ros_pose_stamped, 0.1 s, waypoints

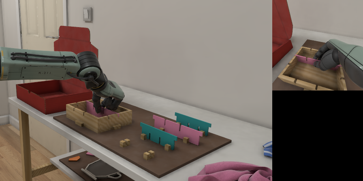R 482 -77 54, 24 45 -86, 91 -41 4, 2, tips 19 45 149, 31 66 151, 8 67 150, -14 51 67. Camera -360 -644 375, 87 44 -24, 46 -89 3
pose: {position: {x: 0.4824, y: -0.0775, z: 0.0538}, orientation: {x: -0.808, y: -0.528, z: -0.231, w: 0.125}}
gripper: {position: 0.0024}
thumb: {thumb_x: 0.0187, thumb_y: 0.0452, thumb_z: 0.1488}
index: {index_x: 0.0306, index_y: 0.0661, index_z: 0.1508}
middle: {middle_x: 0.0080, middle_y: 0.0672, middle_z: 0.1499}
ring: {ring_x: -0.0142, ring_y: 0.0507, ring_z: 0.0671}

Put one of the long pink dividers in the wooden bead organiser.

pose: {position: {x: 0.4824, y: -0.0775, z: 0.0671}, orientation: {x: -0.805, y: -0.531, z: -0.232, w: 0.129}}
gripper: {position: 0.0148}
thumb: {thumb_x: 0.0187, thumb_y: 0.0390, thumb_z: 0.1488}
index: {index_x: 0.0302, index_y: 0.0735, index_z: 0.1507}
middle: {middle_x: 0.0080, middle_y: 0.0732, middle_z: 0.1498}
ring: {ring_x: -0.0137, ring_y: 0.0497, ring_z: 0.0721}
